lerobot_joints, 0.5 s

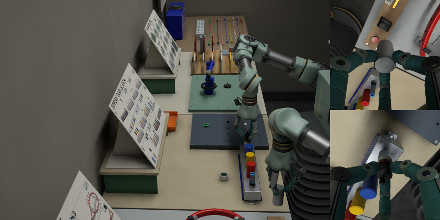R joints 113 19 -102 114 -100 93 68, 399 -33 97, 0 0 -100, -100 9 0, 18, tips 0 -17 146, 15 8 146, -15 8 146. L joints 120 74 -96 110 -127 139 40, 380 422 172, 0 0 -100, 57 82 0, 26, tips 0 21 146, 18 -11 146, -18 -11 146. Torso joints 299. Base. Camera 693 1539 1037, 2 -89 -46, -100 0 -5
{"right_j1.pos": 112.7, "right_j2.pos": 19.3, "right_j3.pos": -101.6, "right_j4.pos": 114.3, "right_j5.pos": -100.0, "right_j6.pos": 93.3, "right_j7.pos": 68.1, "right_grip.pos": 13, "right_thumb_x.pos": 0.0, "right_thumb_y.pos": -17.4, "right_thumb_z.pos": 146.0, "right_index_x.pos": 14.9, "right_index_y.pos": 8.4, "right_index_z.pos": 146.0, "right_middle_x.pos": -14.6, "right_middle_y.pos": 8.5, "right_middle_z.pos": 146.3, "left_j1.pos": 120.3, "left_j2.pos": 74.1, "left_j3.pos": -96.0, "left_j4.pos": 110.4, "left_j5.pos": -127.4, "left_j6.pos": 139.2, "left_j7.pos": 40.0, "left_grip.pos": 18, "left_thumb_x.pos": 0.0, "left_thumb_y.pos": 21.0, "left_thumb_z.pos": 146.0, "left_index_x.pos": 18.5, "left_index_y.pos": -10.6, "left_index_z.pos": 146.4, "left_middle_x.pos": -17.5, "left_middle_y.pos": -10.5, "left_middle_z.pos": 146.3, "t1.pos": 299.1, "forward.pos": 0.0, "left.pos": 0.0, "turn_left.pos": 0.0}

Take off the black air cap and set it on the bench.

{"right_j1.pos": 115.9, "right_j2.pos": 19.3, "right_j3.pos": -100.7, "right_j4.pos": 109.7, "right_j5.pos": -97.0, "right_j6.pos": 96.5, "right_j7.pos": 62.1, "right_grip.pos": 3, "right_thumb_x.pos": 0.0, "right_thumb_y.pos": -12.4, "right_thumb_z.pos": 144.0, "right_index_x.pos": 8.8, "right_index_y.pos": 5.4, "right_index_z.pos": 143.0, "right_middle_x.pos": -8.6, "right_middle_y.pos": 4.5, "right_middle_z.pos": 143.3, "left_j1.pos": 120.3, "left_j2.pos": 74.1, "left_j3.pos": -96.0, "left_j4.pos": 110.4, "left_j5.pos": -127.4, "left_j6.pos": 139.2, "left_j7.pos": 40.0, "left_grip.pos": 8, "left_thumb_x.pos": 0.0, "left_thumb_y.pos": 6.6, "left_thumb_z.pos": 139.7, "left_index_x.pos": -2.3, "left_index_y.pos": -0.3, "left_index_z.pos": 135.4, "left_middle_x.pos": 3.8, "left_middle_y.pos": 0.8, "left_middle_z.pos": 134.1, "t1.pos": 299.2, "forward.pos": -0.2, "left.pos": 0.1, "turn_left.pos": 0.0}
